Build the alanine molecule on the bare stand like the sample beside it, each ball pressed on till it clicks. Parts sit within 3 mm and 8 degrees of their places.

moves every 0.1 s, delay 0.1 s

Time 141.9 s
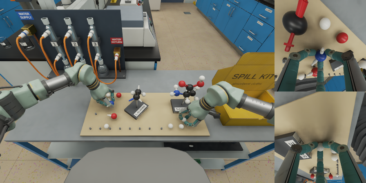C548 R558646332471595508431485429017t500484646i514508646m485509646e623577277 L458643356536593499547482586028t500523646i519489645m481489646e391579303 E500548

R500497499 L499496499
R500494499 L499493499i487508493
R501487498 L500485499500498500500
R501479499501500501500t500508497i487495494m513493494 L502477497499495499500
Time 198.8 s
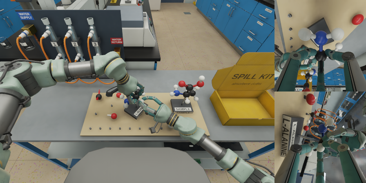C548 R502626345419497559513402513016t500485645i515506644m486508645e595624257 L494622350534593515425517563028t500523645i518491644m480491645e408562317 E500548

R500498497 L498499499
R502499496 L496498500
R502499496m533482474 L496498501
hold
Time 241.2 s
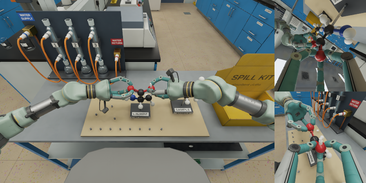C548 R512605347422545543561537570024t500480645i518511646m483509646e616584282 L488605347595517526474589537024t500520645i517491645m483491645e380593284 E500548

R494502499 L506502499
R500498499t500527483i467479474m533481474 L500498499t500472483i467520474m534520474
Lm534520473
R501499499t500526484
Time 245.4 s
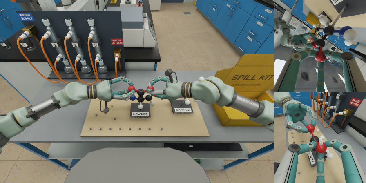C548 R511605347422545544561538569023t500482644i519511645m484510645e616585283 L488605347595518526473589536023t500519644i516490645m482491645e380593285 E500548

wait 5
Rt500523486i469482479m530482478 Lt500477487i471517479m530517479
Rt500507497i490494496m510494496 Lt500493497i490506496m510506496
R500499498t500499500i501500500m499500500 Lt500501500i501500500m499500500
Rt500498500i502501500m499501500 Lt500502500i501499500m498499500
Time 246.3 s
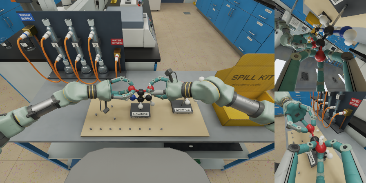C548 R512605347423545544561538569025t500480645i519511646m483510646e616585283 L488605348595518526473589536025t500521644i517489646m481491646e380593285 E500548

Rt500498500i502502500m498501499 L501499499t500502500i502498500m498498500
R499499499t500497499i502502500m498501499 Lt500502500
Ri502501500 Lm499499500
Rt500499500i501500500m499501500 Li501500499
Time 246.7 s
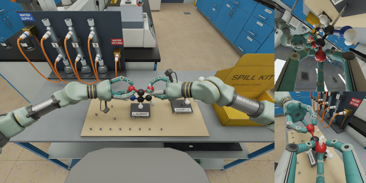C548 R511605347422545544561538569031t500477644i522513646m481512645e616585283 L488605348595518526473589536031t500524645i519488646m479489646e380593285 E500548

R501498498t500498501i501500500m496502500 L499499498t500499499i500500499
R505496496t500497502m496502501 L494497497
R511492494t500497502i501501501 L487496495t500500501i502499500m498499500
R519488489t500497501i501501501m498501501 L477495494500499501500t500503501i504498501m498498500
R526483485 L470497495500499504500t500504502i502500501m500499500
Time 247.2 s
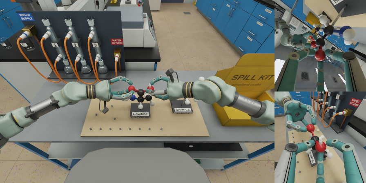C548 R513604346422545544561538569037t500473646i523513646m477514646e617584282 L486605347595518526473589536032t500523644i520487645m478488646e379592284 E500548

R534478479i501500500m499500500 L465504502500499511500i502500502m499499501
R540475475m499500500 L465512510499498519500i501500501
R545473473 L467522520497498528500
R545473473 L468528527496497535500
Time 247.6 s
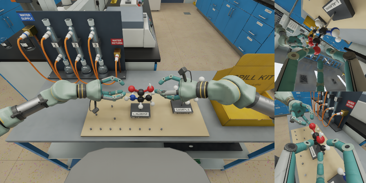C548 R523598341423545544562538569040t500472646i525514647m476514646e626576273 L476606348592527527464586536038t500527646i523487647m477487647e373586281 E500548

R537477478 L468532532496497538500
R527483483 L468534534496497540500
R514490490 L468535534496497540500
L469534534495498540500
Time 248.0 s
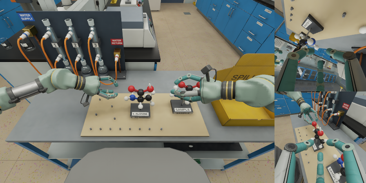C548 R537590333422545544561538569040t500472646i525514647m476514646e635565259 L463620359569567527428562530038t500527646i523486647m476487647e376568294 E500548

L470533533495498538500
L473530530495499535500
L479524523496499529500
L485516516497499521500
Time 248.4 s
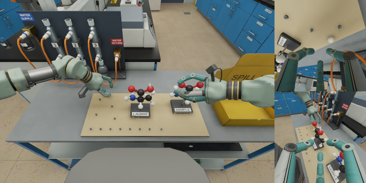C548 R538589332422545544561538569040t500472646i525514647m476514646e635565258 L454631369538589524409532527038t500527646i523486647m476487647e385562303 E500548

R499499498 L492508508498499512500
hold
hold
L499499499
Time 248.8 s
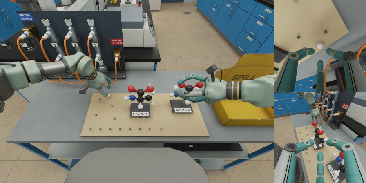C548 R538590332422545544561538569040t500472646i525514647m476514646e635565258 L449635373520595522404515525038t500527646i523486647m476487647e392559309 E500548

hold
Li499501500m501500500
L500502499500501500500t500499500i497502499m503501499
L501507499t500494498i492505496m509505496
L502514499t500498500i497502499m503502499
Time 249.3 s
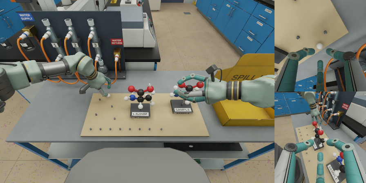C548 R538590332422545544561538569040t500472646i525514647m476514646e635565258 L449636373520596521404515526032t500525646i520489645m480488645e393560309 E500548

L502520500t500494498i492504497m508505497
L502522501t500500501i500500501m500500501
L502523502t500502501i505497502m496497502
L502519501500500500500
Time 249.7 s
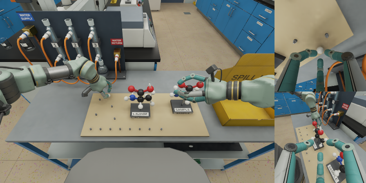C548 R538590332422545544561538569040t500472646i525514647m476514646e635565258 L450643374520596521405515526024t500522645i516491644m484491645e394563310 E500548

L502514500
L501508500
hold
hold
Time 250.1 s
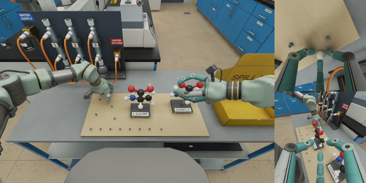C548 R538590332422545544561538569040t500472646i525514647m476514646e635565258 L451648374520596521404515526033t500525646i522487646m479487646e397567310 E500548

Lm500501500
Lt500496500i497502500m504503500
hold
Li496502500m504502500
Lt500496500i496502500m504502500
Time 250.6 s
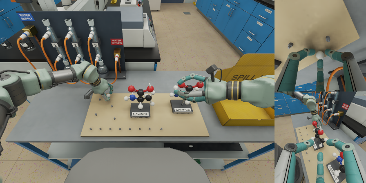C548 R538590332422545544561538569040t500472646i525514647m476514646e635565258 L451648375520596521404514526028t500522646i520488646m481489647e397567310 E500548

Li496502500m504502500
Lt500496500i496503500m504502500
Lt500496500i501500500m500500499
Lt500498499i497502498m504502498
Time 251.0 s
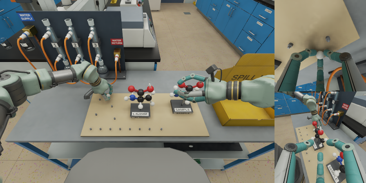C548 R538590332422545544561538569040t500472646i525514647m476514646e635565258 L451648374520596521404514526021t500519646i517490647m485491647e397567310 E500548

Lt500493497i490506495m511506495
Lt500489494i483510491m517510491
Lt500488494i482510490m518510490
Lt500488494
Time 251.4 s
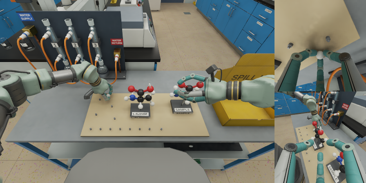C548 R538590332422545544561538569040t500472646i525514647m476514646e635565258 L451648374520596521405515526018t500517646i516491646m486492646e397567310 E500548

Lt500492497i488506495m512506494
hold
hold
Lt500491496i487507493m513506493
Lt500489494i485509491m516508491
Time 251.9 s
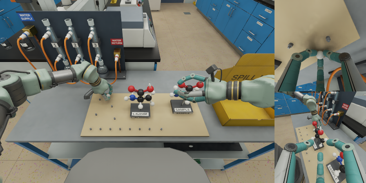C548 R538590332422545544561538569040t500472646i525514647m476514646e635565258 L451648374520596521405515526018t500517646i515491646m486492646e397567310 E500548

L499495498i484509491m517508491
L499490498
L500480497t500493497i489506494m512506494
L503471495
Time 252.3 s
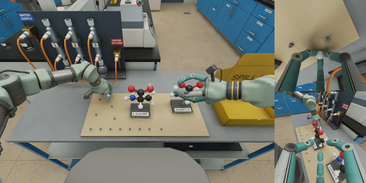C548 R538590332422545544561538569040t500472646i525514647m476514646e635565258 L450646374520596521404515526018t500517645i515491646m486492646e396566310 E500548

L510460492500500499500
L517452488500500498500i488506494m512505494
L525445485500500497500
L531441483500500497500
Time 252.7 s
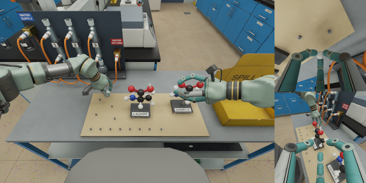C548 R538590332422545544561538569040t500472646i525514647m476514646e635565258 L453636372521595521405515526018t500517646i515491646m486493646e394560310 E500548

L535440482500500496500e506467506
L537440481500500496500
L539442480500500496500
L540444479500500496500
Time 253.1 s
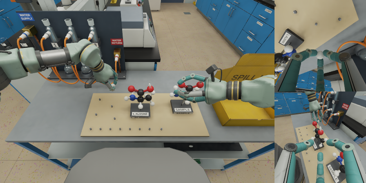C548 R538590332422545544561538569040t500472646i525514647m476514646e635565258 L464616367525594521405519526018t500517646i515491646m486492646e395549311 E500548

L543447478500500496500
L546450477500500496500
L550455475500500495500
L553461474500500495500
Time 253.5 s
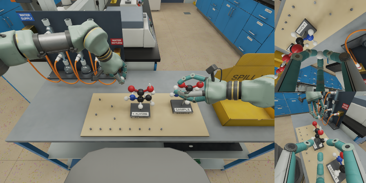C548 R538589332422545544561538569040t500472646i525514647m476514646e635565258 L479598360529593522406523525018t500517646i515491646m486492646e400540313 E500548

L554469473500500494500
L553477474500500495500
L545490477500500495500
L535500483
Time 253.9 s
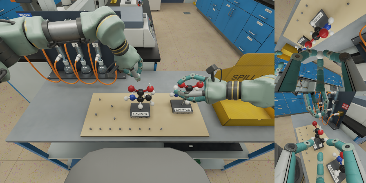C548 R538589332422545544561538569040t500472646i525514647m476514646e635565258 L497587351534591522407528525018t500517646i515491646m486492646e410535317 E500548

L521509490
L511511495
L503508498500500499500
hold
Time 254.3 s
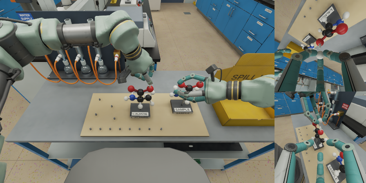C548 R538589332422545544561538569040t500472646i525514647m476514646e635565258 L507588347536591522408531525018t500517646i515491646m486492646e416536319 E500548

hold
hold
hold
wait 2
L498499499
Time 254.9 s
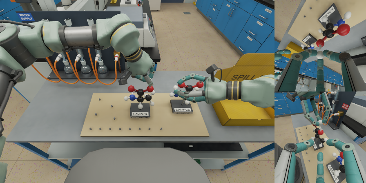C548 R538589332422545544561538569040t500472646i525514647m476514646e635565258 L507589347537590522408532525018t500517646i515491646m486492646e416537320 E500548

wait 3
L499499498501500500500
L500501498t500492496m513504494
L500503498502499500500
L501505498502499500500
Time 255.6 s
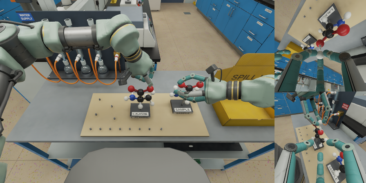C548 R538589332422545544561538569040t500472646i525514647m476514646e635565258 L507590347537590522408531525018t500517646i515491646m486492646e416537320 E500548

L501506498
L501506499501500500500
L500506499
L500506499
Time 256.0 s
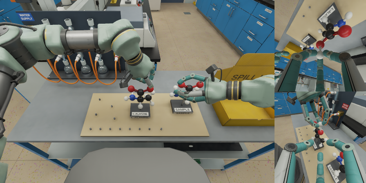C548 R538589332422545544561538569040t500472646i525514647m476514646e635565258 L507592347537590524408531525018t500517645i516491646m486492646e417539320 E500548

L500506499
L500506499e503502501
L500506499
L499499499i487506494m513505494
